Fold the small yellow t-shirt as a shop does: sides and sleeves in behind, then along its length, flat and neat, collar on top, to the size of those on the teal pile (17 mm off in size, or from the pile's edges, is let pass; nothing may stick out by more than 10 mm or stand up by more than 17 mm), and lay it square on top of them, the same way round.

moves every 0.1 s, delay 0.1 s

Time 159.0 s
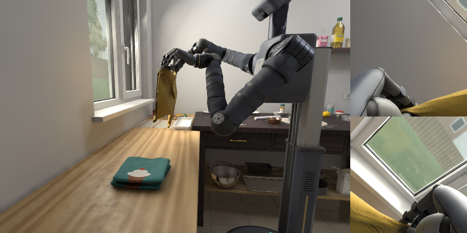C510 R501484560470592525407466512000t515540625i521553626m502548626r487547622l472549609e585452611 L489484470420557482556582512000t515462624i521450626m505451626r487453622l472451609e546537428

hold
hold
hold
hold
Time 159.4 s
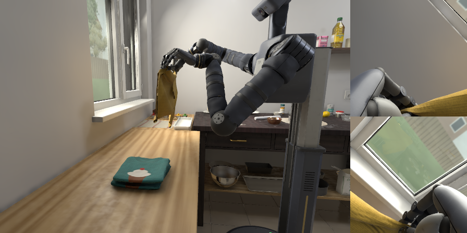C510 R501484560470592525407466512000t515540625i521553626m502548626r487547622l472549609e585452611 L489484470420557482556582512000t515462624i521450626m505451626r487453622l472451609e546537428

hold
R499500500 L499500500
R497500500 L498500500
R495500500 L495500500
R492500501500500501500 L492500501
R489500501 L490500501
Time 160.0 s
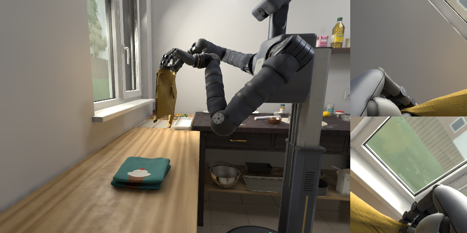C510 R499484560469592525407466512000t515540625i521553626m502548626r487547622l472549609e584452611 L487484470420557482556582512000t515462624i521450626m505451626r487453622l472451609e546537428

R487500502500499501500 L488500502
R484500502 L485500502
R481501502500500501500 L482500502
R479502502501500502500 L480501502
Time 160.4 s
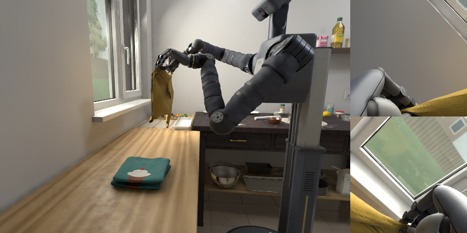C510 R492484561468592525407465512000t515540625i521553626m502548626r487547622l472549609e581452609 L481484471420557482556582512000t515462624i521450626m505451626r487453622l472451609e544536428

R477502503501499502500 L478502503
R475502503500499502500e490499494 L478502503
R475502503500499502500 L478502503
R476503503500499502500 L477503503
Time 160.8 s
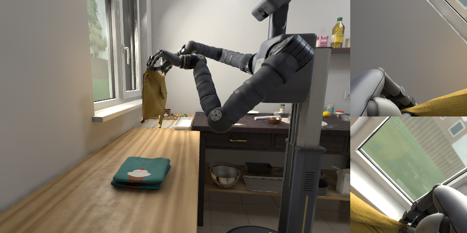C510 R481485562466591525408462510000t515540625i521553626m502548626r487547622l472549609e576452607 L471485472420557482556582512000t515462624i521450626m505451626r487453622l472451609e542534428

R476504503500499502500 L477504503
R477504503500500502500 L479504503
R478503503500500502500 L480503503
R478504503500499502500 L480503502
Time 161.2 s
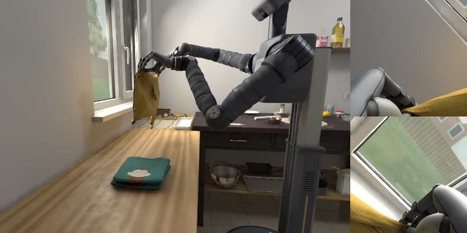C510 R471487564464590525409460510000t515540625i521553626m502548626r487547622l472549609e571454604 L461487474420557482556582512000t515462624i521450626m505451626r487453622l472451609e541532429

R479504503500499502500e490501493 L481504502
R480506502500500502500e490501493 L481505502
R480505502500500503500e490503493 L481506502
R479508502 L481508502
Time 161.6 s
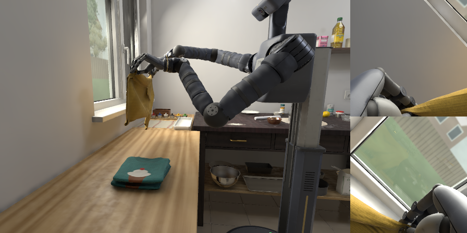C510 R462489565461589524410458509000t515540625i521553626m502548626r487547622l472549609e567455601 L453489475420557482556582512000t515462624i521450626m505451626r487453622l472451609e539530430

R479510503501499502500 L481509502500500499500
R479511503501499502500 L481510503
R479512503500499502500 L481512503501501499500
R481514502500499502500 L483514502501501498500
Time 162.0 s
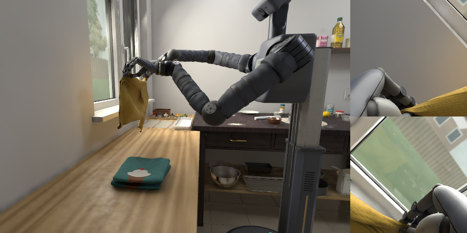C510 R452494566459588524411456508000t515540625i521553626m502548626r487547622l472549609e562458598 L444494476421558483557581512000t515462624i521450626m505451626r487453622l472451609e538528431

R484515502500500502500 L485514501
R487515501500500502500 L488515502500500499500
R490515501e494505495 L491516501500500498500
R495516500 L495516501500500498500
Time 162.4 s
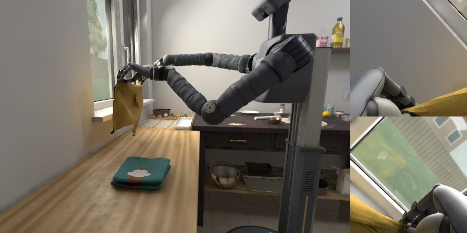C510 R446501567457587524412454507000t515540625i521553626m502548626r487547622l472549609e558462595 L439501477422561483560579512000t515462624i521450626m505451626r487453622l472451609e538528432

R500515500 L500516499500500498500
R506516499 L506516499500500498500
R510517499 L510516498501500498500
R514518499 L514518498501500498500
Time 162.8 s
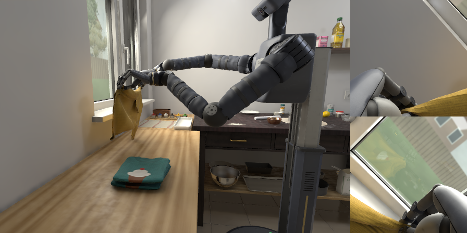C510 R447508566456587524412454507000t515540625i521553626m502548626r487547622l472549609e558466596 L441508477424563483562577513000t515462624i521450626m505451626r487453622l472451609e540531432

R517520498500500499500 L517519497500500498500
R520520497 L519520497499500497500
R521520497500500499500e509504509 L521520497500500497500
R522521498500500498500e508505508 L522520497500500497500
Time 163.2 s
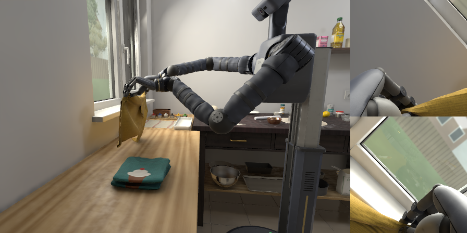C510 R456517565457587524411455507000t515540625i521553626m502548626r487547622l472549609e561469600 L449517475427566483565575512000t515462624i521450626m505451626r487453622l472451609e546537429

R523520497e509507509 L522521497500500497500e514512489
R522521497 L521521497500501497500
R520521497500500499500 L520520497500501497500
R519520498 L519520497499500497500
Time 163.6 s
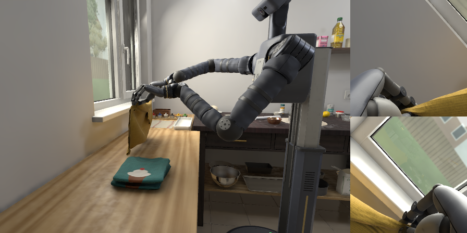C510 R465526564459588524410456507000t515540625i521553626m502548626r487547622l472549609e565473604 L458526474429569484568572512000t515462624i521450626m505451626r487453622l472451609e552543424

R519520497499500498500 L518520497499500497500
R519520498 L518520497499500497500
R518520498500500499500 L518519497499500497500
R518520498e504506503 L518519498499500497500
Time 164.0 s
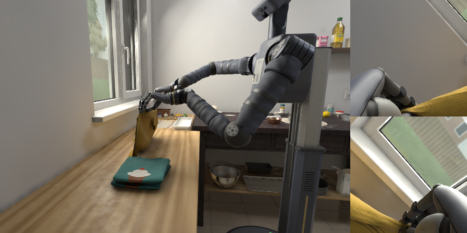C510 R473535563460589524410458507000t515540625i521553626m502548626r487547622l472549609e568477606 L466535473432572483571570511000t515462624i521450626m505451626r487453622l472451609e559547421

R519520498500500499500 L518520498500501497500
R518518497 L518520497499501497500
R517518497500500499500 L517518497
R515517498500500499500 L515516498499500498500
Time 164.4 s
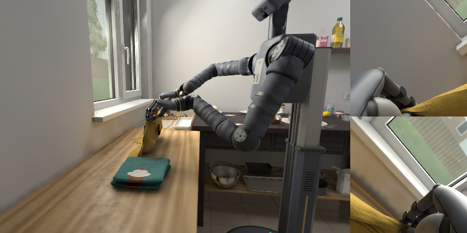C510 R481543562461589524409458507000t515540625i521553626m502548626r487547622l472549609e570480607 L473543472435574483573567509000t515462624i521450626m505451626r487453622l472451609e565550418

R514515499500500499500 L513514498
R512512499 L511512499499501498500
R510510498500500499500 L510510499499501498500
R508508499 L508508499
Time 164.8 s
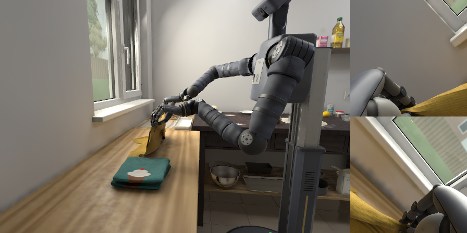C510 R486549561462589524409459507000t515540625i521553626m502548626r487547622l472549609e572483608 L479548471437575482575565508000t515462624i521450626m505451626r487453622l472451609e570552416

R506507499 L506507498500500499500
R504505499 L504504499
R503502499 L503502500
L501501500
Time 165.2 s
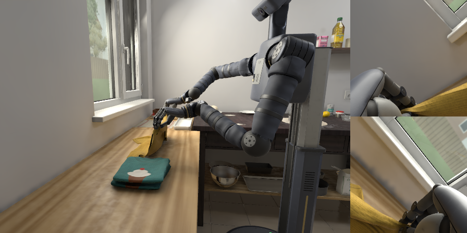C510 R488551561462590524409460507000t515540625i521553626m502548626r487547622l472549609e572485608 L481551471437576482576565508000t515462624i521450626m505451626r487453622l472451609e571553415

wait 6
R500500500
hold
hold
R499498500 L500498500
R498496500 L498496500
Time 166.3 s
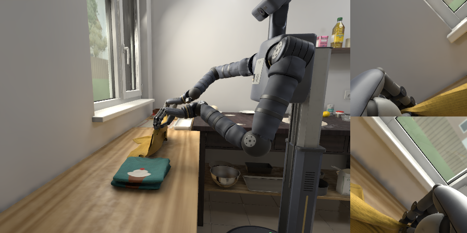C510 R488551561462590524409460507000t515540625i521553626m502548626r487547622l472549609e572485608 L481551471437576482576565508000t515462624i521450626m505451626r487453622l472451609e571552415

R496493500e498495499 L496493500500500501500
R494490501e498494499 L494491501
R491488501500500501500e497491499 L491488501500499502500
R489485501e497491499 L489485501500499502500
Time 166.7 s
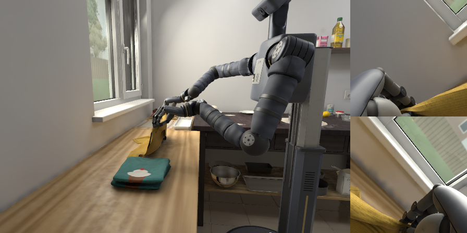C510 R486548561462590524409460507000t515540625i521553626m502548626r487547622l472549609e571482608 L478547471437575482575565508000t515462624i521450626m505451626r487453622l472451609e569552416

R487482502500501501500 L488482502501499502500
R486480502500501501500 L485480502501499503500
R483478502 L483478502501500503500
R481475502500500502500 L481476502500500503500
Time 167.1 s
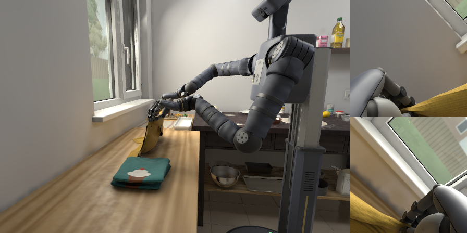C510 R480540562461589524409458508000t515540625i521553626m502548626r487547622l472549609e570478607 L472539472434573482572568510000t515462624i521450626m505451626r487453622l472451609e563550419

R480475503 L480475503500499503500
R479475503501501502500e492488494 L479476503501499504500
R479477502501501502500e491488493 L479476503501500504500
R478477502500500502500e493490494 L478478503500500503500
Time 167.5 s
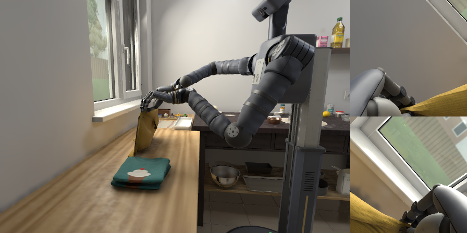C510 R471529564459588525411456508000t515540625i521553626m502548626r487547622l472549609e567474605 L463529473431570482569572511000t515462624i521450626m505451626r487453622l472451609e555544423

R478479502500500502500e493492494 L478479503500500503500e481488506
R478478503500500502500e492492493 L478479503501501503500
R478479503500500502500e491493492 L478479503501501503500
R478481503500500502500e492493492 L478481503500501502500
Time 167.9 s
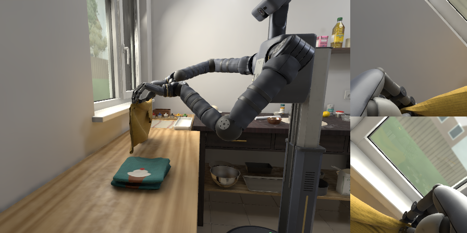C510 R461520565457587525412454508000t515540625i521553626m502548626r487547622l472549609e563470602 L453520475428567483566574511000t515462624i521450626m505451626r487453622l472451609e548539426

R477482503500500502500e491493491 L477481503500501502500
R476482503501500503500 L476482503500501502500
R476482503 L476483503501501502500
R477484503500500502500 L476484503501501502500
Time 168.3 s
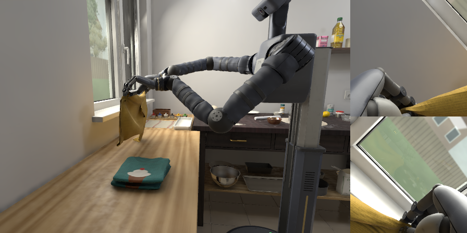C510 R451512566454585525413451508000t515540625i521553626m502548626r487547622l472549609e559468598 L443512476426565484564576511000t515462624i521450626m505451626r487453622l472451609e541532430

R477484502500500503500 L477484503500501503500
R478486503500500503500 L478485503
R479488503 L479487502
R481489502500500502500e491495488 L482489502501501501500
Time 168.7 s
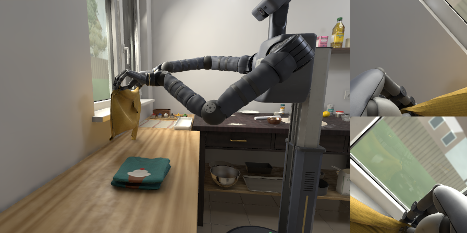C510 R441506568452584525415448508000t515540625i521553626m502548626r487547622l472549609e554467593 L433505478424563485562578510000t515462624i521450626m505451626r487453622l472451609e536525433

R485491501 L485492502
R488493501500500502500 L487493502500500501500
R490494501 L490494501500500501500
R492496502 L493496501
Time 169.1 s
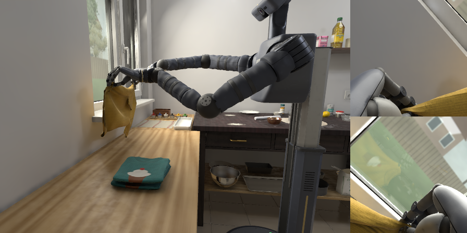C510 R434502568450583525416447508000t515540625i521553626m502548626r487547622l472549609e551466589 L426502479423562485561578510000t515462624i521450626m505451626r487453622l472451609e533521436

R495497501501500501500 L495498500
R498499500 L497498500500500501500
hold
hold
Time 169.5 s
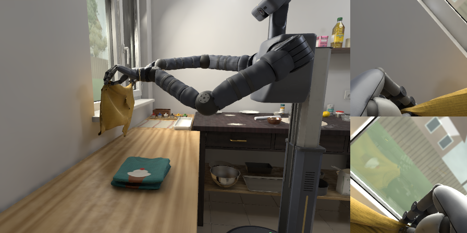C510 R432501569449582526416446508000t515540625i521553626m502548626r487547622l472549609e551466588 L424501479422561486561579511000t515462624i521450626m505451626r487453622l472451609e532520436

hold
hold
hold
hold
